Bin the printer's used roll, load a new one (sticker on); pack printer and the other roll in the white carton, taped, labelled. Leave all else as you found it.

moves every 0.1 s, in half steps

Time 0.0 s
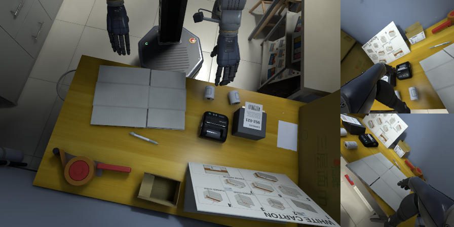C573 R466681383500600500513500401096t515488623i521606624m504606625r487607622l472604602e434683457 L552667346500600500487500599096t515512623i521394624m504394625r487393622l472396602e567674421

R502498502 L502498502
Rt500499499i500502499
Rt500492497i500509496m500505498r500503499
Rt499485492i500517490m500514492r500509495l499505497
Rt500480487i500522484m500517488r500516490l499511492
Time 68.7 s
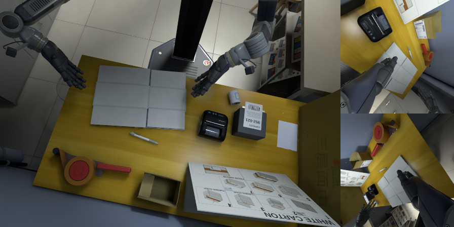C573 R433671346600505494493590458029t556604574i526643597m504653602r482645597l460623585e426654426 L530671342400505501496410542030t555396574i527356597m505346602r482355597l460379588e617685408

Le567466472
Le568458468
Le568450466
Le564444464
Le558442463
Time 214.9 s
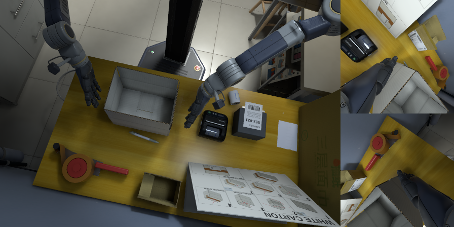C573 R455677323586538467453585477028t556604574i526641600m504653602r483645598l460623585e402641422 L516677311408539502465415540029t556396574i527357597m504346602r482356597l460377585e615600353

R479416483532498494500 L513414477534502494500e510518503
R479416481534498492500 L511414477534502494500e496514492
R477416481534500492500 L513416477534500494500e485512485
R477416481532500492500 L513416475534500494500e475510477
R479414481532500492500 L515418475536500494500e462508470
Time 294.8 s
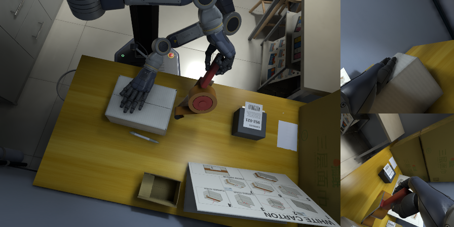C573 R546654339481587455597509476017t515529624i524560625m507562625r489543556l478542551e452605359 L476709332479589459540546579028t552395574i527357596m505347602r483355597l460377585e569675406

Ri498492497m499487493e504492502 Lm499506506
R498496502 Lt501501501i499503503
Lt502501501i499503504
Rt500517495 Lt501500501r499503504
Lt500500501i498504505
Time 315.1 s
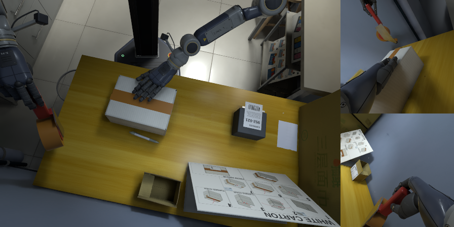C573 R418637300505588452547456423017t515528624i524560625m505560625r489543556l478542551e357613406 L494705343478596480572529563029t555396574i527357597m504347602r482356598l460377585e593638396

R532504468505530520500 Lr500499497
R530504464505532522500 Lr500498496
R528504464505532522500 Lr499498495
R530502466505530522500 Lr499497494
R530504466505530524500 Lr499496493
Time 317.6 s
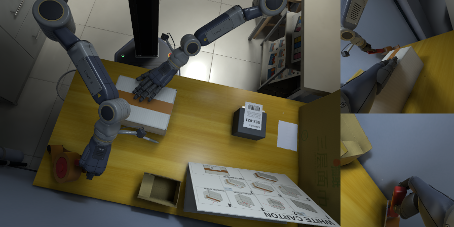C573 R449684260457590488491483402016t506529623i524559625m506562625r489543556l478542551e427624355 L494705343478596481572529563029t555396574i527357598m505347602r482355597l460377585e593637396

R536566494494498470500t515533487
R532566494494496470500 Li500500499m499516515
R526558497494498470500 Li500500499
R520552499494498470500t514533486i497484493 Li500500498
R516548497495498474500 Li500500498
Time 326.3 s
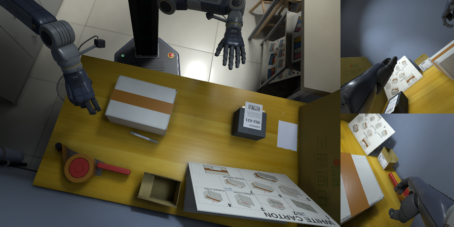C573 R443675317503600491536490407048t515515624i523579625m506578625r490540566l478539559e367623387 L566678358493567426514574566028t555396574i527357597m504349605r482355597l460377585e511687442

R475510594504476502500e458496572 L591474521478476509500
R475510594504478500500e460494578 L591474521480474509500
R475510594504478500500e464490582 L587474519480476507500
R475510594504476500500e469482586 L557484513488484505500
R475508590506478500500e477480583 L520494507496494502500
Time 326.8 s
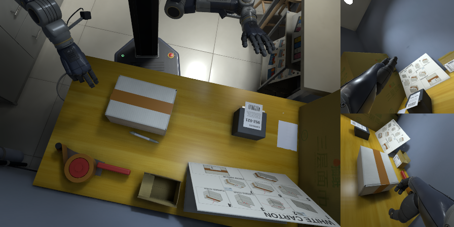C573 R436678342503600494556493417048t515515624i523579625m506578625r490540566l478539559e356621409 L587672362503555416497584555028t555396574i527357597m504349605r482355597l460377585e518689438

R483506557504486500500
R495502520
hold
hold
hold
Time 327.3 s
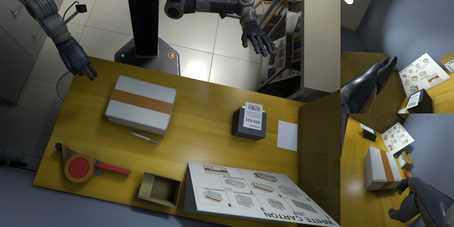C573 R435679347504600496559494419048t515515624i523579625m506578625r490540566l478539559e355619417 L587672362504555416497584555028t555396574i527357597m504349605r482355597l460377585e518689438

hold
R500498504
hold
R500498502 L502500502
hold
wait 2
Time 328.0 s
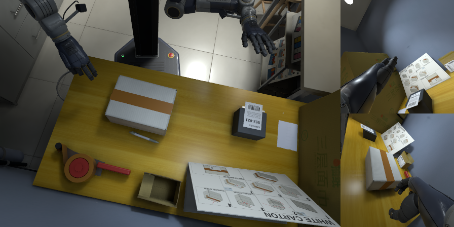C573 R434678347504600496559494419048t515515624i523579625m506578625r490540566l478539559e355619417 L587672362504555416498584555028t555396574i527357597m504349605r482355597l460377585e518689438

B500503498
B498512490
B497526479
B496540469
B495551462
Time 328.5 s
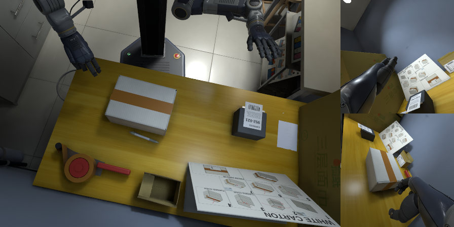C573 R439678353504600495553494415048t515515624i523579625m506578625r490540566l478539559e363619425 L592672357498555416502584555028t555396574i527357597m504349605r482355597l460377585e528689438

B494557457
R502500502500500502500 L502500502 B494559455
B494556457
B495549462
R496500500 B496539469
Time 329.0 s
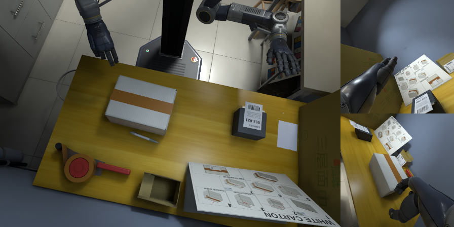C573 R454678363502600495540495408048t515515624i523579625m506578625r490540566l478539559e391619448 L606672345485555418509584554028t555396574i527357597m504349605r482355597l460377585e555689434

B497527479
B499512490
hold
hold
hold
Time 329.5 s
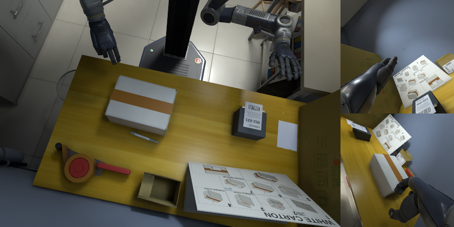C573 R456679365502600495536495407048t515515624i523579625m506578625r490540566l478539559e397619453 L607672341482555418512584553028t555396574i527357597m504349605r482355597l460377585e561689432

hold
hold
hold
hold
hold
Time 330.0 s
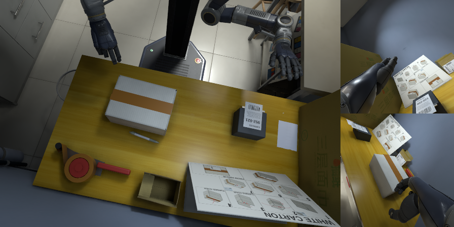C573 R457678365502600495536495407048t515515624i523579625m506578625r490540566l478539559e397619453 L608672341482555418512584553028t555396574i527357597m504349605r482355597l460377585e561689432

Lt502501501i500501501
Lt516513508i499506508m500500499r500505505l500501501
Lt523540526i499515515m501514511r502537522l502515512
Lt507570542i497529523m502528517r505585512l509552518
Lt468589544i498530520m502539517r507596470l517578493
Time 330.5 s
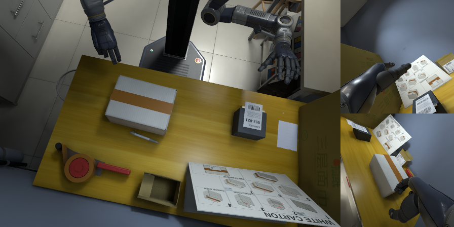C573 R457678365502600495536495407048t515515624i523579625m506578625r490540566l478539559e397619453 L608672341482555418512584553056t575445607i525379617m506370620r486417619l465410603e561689432

Lt444579527m501528509r506565448l516566465
Lt449550509i499510505r503522456l515531460
Lt474524498m500506500l507505478
Lt488510497l500501492
Rt503501501i500502500 Ll501500496
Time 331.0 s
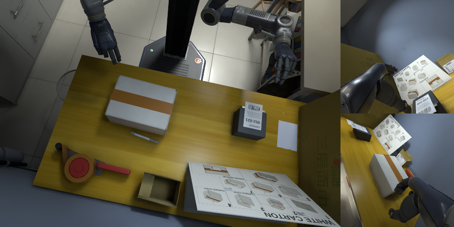C573 R457678365502600495536495407048t515515624i523579625m506578625r490540566l478539559e397619453 L608672341482555418512584553096t518511623i523394624m506393625r490460567l478461562e561689432

Rt523511500i501512500m500509502r500500502l501500501 Lm500501500
Rt546534490i503541491m500528502r500502525l500500512
Rt551555473i503556478m499552494r496537553l494515536
Rt530568458i502550472m498562478r492590540l484554541
Rt499561457i500526480m498545476r492597510l482576518
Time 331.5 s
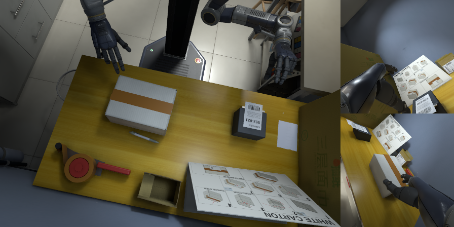C573 R457679365502600495536495407051t572565601i527633607m505629621r486573619l474553596e397619453 L608672341482555418512584553096t515512623i523394624m506394625r490460566l479461560e561689432

Rt485538473i500509491r497566484l485567492
Rt489514490i500503496m500508491l494533485
Rt491505499m500504496r501510491l500512491
Rr500506493l501505496 L502502502t500491501i500511501m500507500
Rl501504496 L500508500t500485501i500516501m500512500
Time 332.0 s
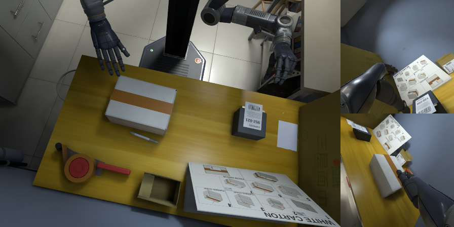C573 R457678365502600495536495407030t557603575i527643597m504654602r483643599l460621588e397619453 L608672341482555418512584553096t515511623i523396625m506395625r490460566l479461560e561689432

L500512500t500485501i500515501m500512500
Rt501500500 L500514500i500512500m500512500
L500514500t500493501i500513500m500512500
L498514498t500493499i500512500m500512500
Rt499500500 L498514498t499500498i500512500m500512500
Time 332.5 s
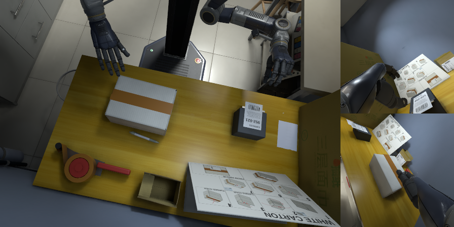C573 R457678365502600495536495407030t557603575i527644596m504654602r482644597l460623585e397619453 L607676340482555418512584553058t515492625i523422625m506417625r490460566l479461560e560689433

Rt498501500 L500514500t500494499i500505500m500512500
L500514500t500491500i500505500m500511500
Rt500501500 L500514498t500490500i500504500m500505500
Rt500500499 L500514498t500489500m500504500
Rt501500500 L500514500t500498500
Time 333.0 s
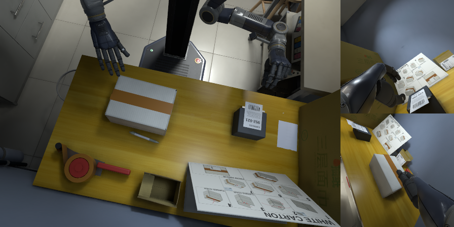C573 R457678365502600495536495407030t557603574i527644596m504654602r482644597l460623585e397619453 L607680339482555418512584553036t515481625i523429625m506429625r490460566l479461560e559689433

Rt499500500 L500514500t500499500
L500514500t500498500i500501500
L500514498t500491498i500504499m500503499r500500498l500500499
Rt498501500 L500514498t500498500i500501500m500501500r500500499l500500499
Rt498501500 L500514500t500498500i500499500m500499500l500501500
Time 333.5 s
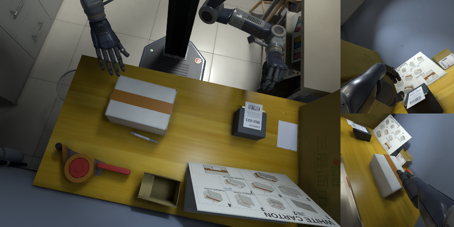C573 R457678365502600495536495407030t556604574i527644596m504654602r482644597l460623585e397619453 L607684339482555418512584553029t515475624i523432625m506432625r490460565l479461559e559688433

L500514500r500500501l500500501
Rt501500500 L500514500
Rt501500500 L500514500
L500512500
Rt501500500 L500506500
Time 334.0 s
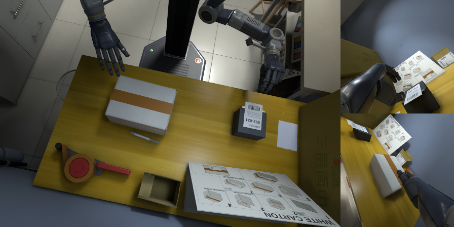C573 R457678365502600495536495407030t556604574i527644596m504654602r482644597l460623585e397619453 L606688338482555418512584553032t515477625i523430625m506429625r490460566l478461560e558688434

hold
hold
Rt499500500 L504542494500502500500
L505580486500504500500
L500576470498504500500
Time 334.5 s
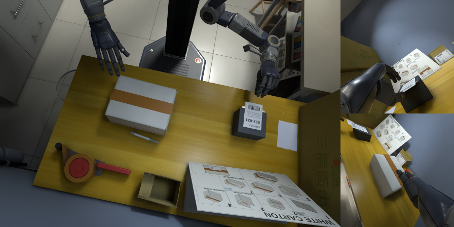C573 R457678365502600495536495407030t557603574i527644596m504654602r482644597l460623585e397619453 L607699336481554418513584553032t515476625i523430625m506429625r490460566l478461560e560689433

L494552458
Rt497501500 L490528459
Rt500501500 L490510464
Rt501500500 L492502468
Rt501500500 L494500472
